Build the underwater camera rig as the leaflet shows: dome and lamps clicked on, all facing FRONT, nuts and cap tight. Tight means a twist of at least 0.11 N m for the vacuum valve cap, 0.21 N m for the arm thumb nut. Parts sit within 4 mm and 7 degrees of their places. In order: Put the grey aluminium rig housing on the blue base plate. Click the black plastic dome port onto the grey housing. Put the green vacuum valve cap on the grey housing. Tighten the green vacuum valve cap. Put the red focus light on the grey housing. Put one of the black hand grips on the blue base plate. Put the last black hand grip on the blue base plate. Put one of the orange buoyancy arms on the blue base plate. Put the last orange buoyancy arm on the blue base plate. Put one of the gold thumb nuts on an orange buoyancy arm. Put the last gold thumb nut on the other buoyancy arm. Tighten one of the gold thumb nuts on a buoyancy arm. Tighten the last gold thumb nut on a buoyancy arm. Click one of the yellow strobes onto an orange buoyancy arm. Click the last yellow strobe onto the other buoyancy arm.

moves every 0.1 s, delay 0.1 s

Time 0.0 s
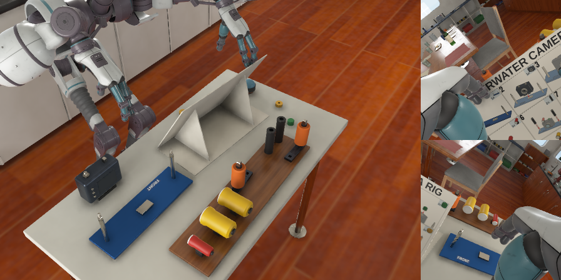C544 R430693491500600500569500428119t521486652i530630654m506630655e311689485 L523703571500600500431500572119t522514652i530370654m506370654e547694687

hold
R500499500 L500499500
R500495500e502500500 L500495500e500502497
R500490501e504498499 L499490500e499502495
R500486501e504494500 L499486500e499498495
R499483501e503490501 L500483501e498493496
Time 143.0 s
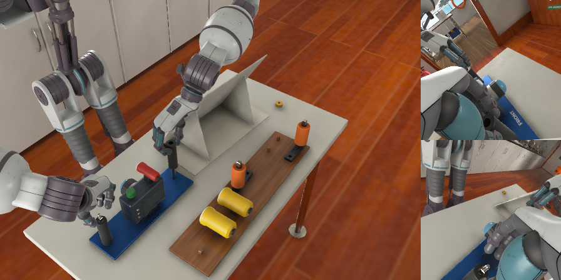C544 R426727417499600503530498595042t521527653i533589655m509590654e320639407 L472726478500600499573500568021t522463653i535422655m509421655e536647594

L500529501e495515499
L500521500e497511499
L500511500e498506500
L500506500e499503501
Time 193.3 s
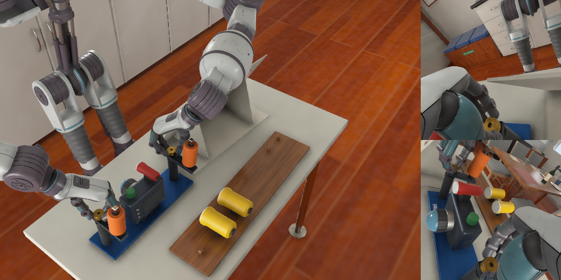C544 R426729418500600500599500515019t520537653i534577654m508576654e300622414 L472729478500600500599500490019t522462653i533423654m509423654e529658575

R501500501500498500500t500499500i500501500m500501500 L498500500500498500500t500500499i500499500m500499500
R500500501500497500500 L499501500500498500500t500500499
R500501501500495500500t500500499i500501500m500501500 L499501500500496500500t500500499i500498500m500499500
R500501500500488500500t501500500i500501500m500502500 L499500500500488500500m500498500
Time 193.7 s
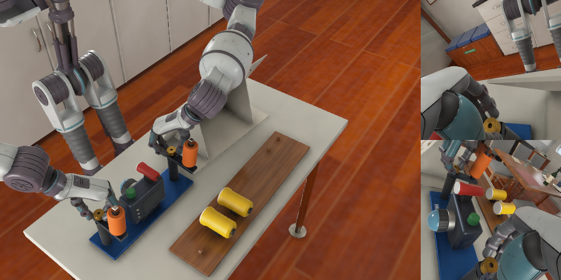C544 R426729418500600500598500518022t520535653i534578654m508577654e300622413 L472729478500600500600500492022t522465653i534422654m509422654e529658575

R500501500500479500500t500497500i500504500m500504500 L499500500500479500500t500501500i500497500m500497500e505499520
R500500500500472500500i500503500m500504500 L500500501500472500500
R501499501500469500500 L500500501500469500500i500499500
R501499500501467500500t500499500m500502500 L500500501499467501500
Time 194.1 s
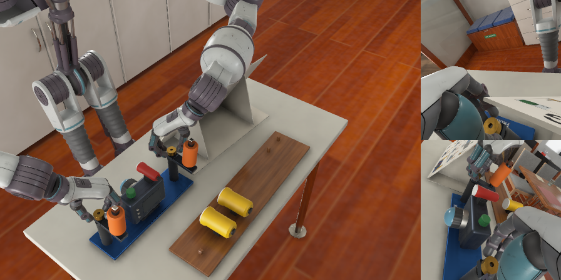C544 R426729418501600499588500547028t520533653i534581654m508581654e304622412 L472729477501600501597499522027t522467653i534419654m509419654e531658582

R501500500501464501500t501500500i500501500 L500500501499464501500e505499534
R500500500500461501500m501501500 L500500501499460500500e503501535
R501500500500459501500 L500499500499459500500m500499500e496516535
R501500499500460501500 L500500500498460500500t500501500i500499500
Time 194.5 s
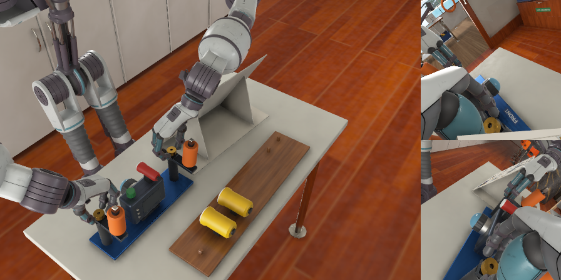C544 R426729418502600499554500584030t521532653i534582654m509583654e314624407 L472729478501600502574498568027t522466652i534420654m509419654e532658594

R501501500500461502500 L500501501498461500500i500498500m500498500
R501500499499460502500e542503489 L500499500498460500500
R500500499499458502500t500501500i499501501 L499500501499459500500
R500500499499462502500 L499500500499462499500t500500501
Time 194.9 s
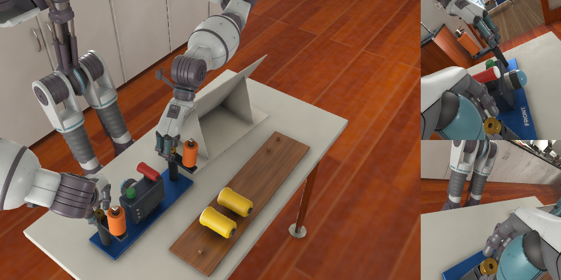C544 R426729418502600500501500600030t521532653i534582654m509583654e328626403 L472729478499600501527499596029t522467653i534418654m509417654e529667604

R501500499499469502500e532500495 L500499499499468499500i500499501
R500500499499479502500 L500499499499478499500m500500501
hold
hold
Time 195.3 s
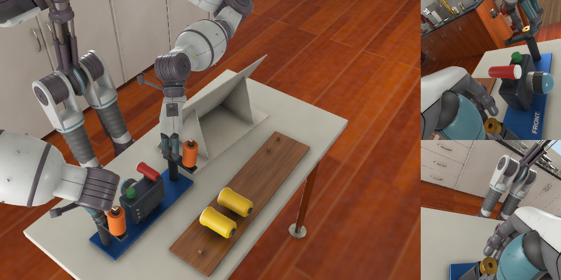C544 R426728418501600500463500593030t521533653i533583655m509583654e340626401 L472728477499600500488500599030t522467653i534417655m509417654e523678606

hold
R500500499
R500500499500500500500
Rt500503500i500497500m500498500 Lt500497500i500503500m500503500
R500500500500501500500t500505500i500494500m500495500 Lt500494500i500506500m500506500
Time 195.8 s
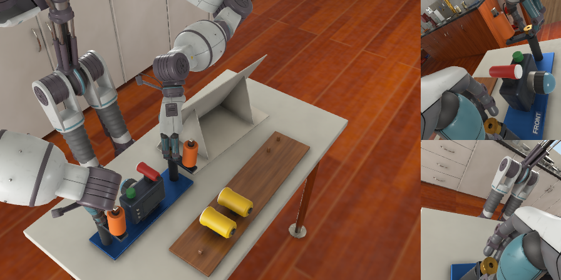C544 R426729418501600500463500593030t521533653i533583655m509583654e341626401 L472729478500600500488500599030t522467653i534417655m509417655e522679606

R500501500500502500500t500505500 L500501500500502500500t500497500i500503500m500502500
R500501500500502500500t500501499i500499499m500501500 Lt500490497i499504498m500503498
R499501500500502500500t501510497i500496498m500498498 L500501500500503500500t501481494i499507497m500506496
R500501500500503500500t502521494i499491497m499493497 L500500500500503500500t501480494
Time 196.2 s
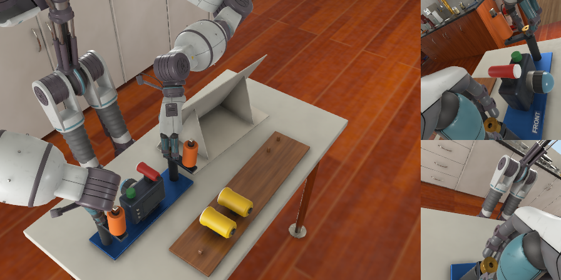C544 R426729418500600500465501594024t521535653i533579655m509580654e341627401 L472729478500600500490500600022t522464653i533421654m509421654e523679606

R500500500500505500500t503531490i498486496m499487495 L501499499500505500500t503473490i498512496m500511495
R500500501500512500500t504536486i498484494m499485494 L500499499500512500500t504467487i498515495m499514494
R500500501500521500500 L500499499500521500500
R500500501500531500500t505534487i498484494 L500500499500531500500t503466486i498517494m499515494
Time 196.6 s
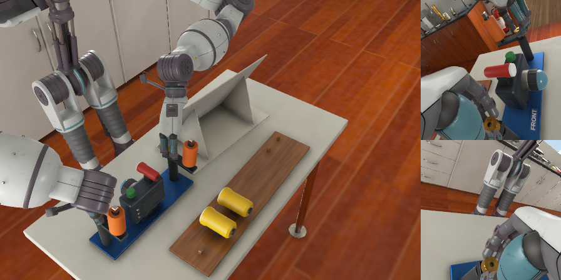C544 R426729417500600499473501596019t521538653i534577654m509578653e339627401 L472729478500600500499500600019t522461652i533422654m509422653e524677606

R500499501500538499500t506530489i497486496m499487495e464496507 L500500499500538500500t502468487i497515495m500513495
R500499501501541499500t506527491i497488497m499489496 L500499499500541501500t501470488i497514495m500512495
R500499501501540499500t506524492i497490497m500491497 L499499499500540501500t500472490i498513496m500511496
R500500501500539498500t506520494i498491497m500493497 L499499498500539501500t500474491i498512496m500510496e509475474
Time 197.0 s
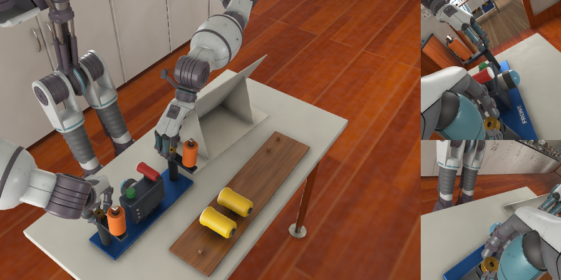C544 R426729417499600499520501598018t519538652i534576654m508577653e327626404 L472729478501600500545499589017t524461652i533423654m508423653e530665603

R500500501500540498500t506517496i498493498m501495498 L499499499500540501500t499475492i498511497
R501500500500542498500t508513497i497495498m500495498 L499500499501541501500t499478492i498510497m501508497
R502500500500540498500t508511498i497497499m500495499 L499500499501539501500t499479493i499509497
R504500498499536498500t509510498i497499500 L499500498501535500500t499480494i499508498m501507498
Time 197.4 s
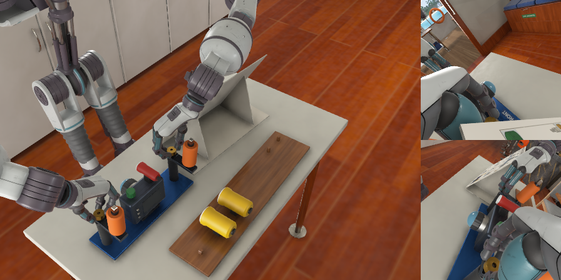C544 R424729418498600500573501568017t517539652i536572653m508581654e312624408 L472729478501600499589500546018t523462653i533423654m508423653e532658593

R505500497499534498500t507511497i497500500m501492498 L498500499501533500500t499480494e496498466
R503500498499532498500t500513496i498498499m500491496 L498500499501531500500
R501500498499529498500t497513496m500492497 L499500499501528500500t499481494i498507498m500507497
R501500498499521498500i499497499 L499500499501521500500t499482495i499506498m500506498
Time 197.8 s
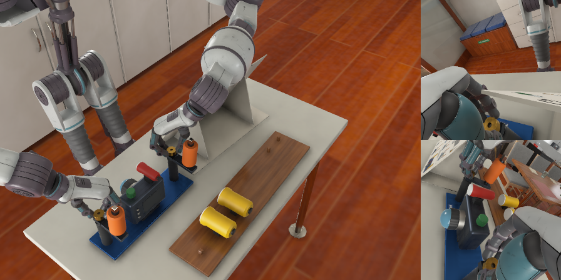C544 R425729418499600500594501534018t526538653i533574654m509579654e302623412 L472729478500600499600500508019t522462653i534423654m508423654e531658580

Rt497516495i499495499m500491497 L499500500501511500500t499484495m500505498
R502500497499503499500t497518494m500490496 Li499505498
Ri499495498 Lt499484495
Rt496517494
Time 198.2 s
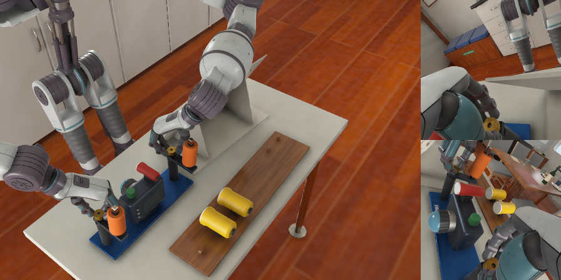C544 R426729419500600500599500516017t526539653i533574654m509579654e300622414 L472729478500600499599500490019t522462653i534423654m508423654e529658575

Rt496516495 L498500499t500482494i499506498m500506497
Lt500480494i499507498m500507497
Rt496518494 Lt500479493
Rt495519494i499495499m500489496 Lt500477493i498508498m500508497
Rt497512496i499497499m500493497 Lt500486496i499505498m500505498
R501499497500499500500t500502500i500499500m500499500 L498500500500499500500t500498500i500501500m500501500
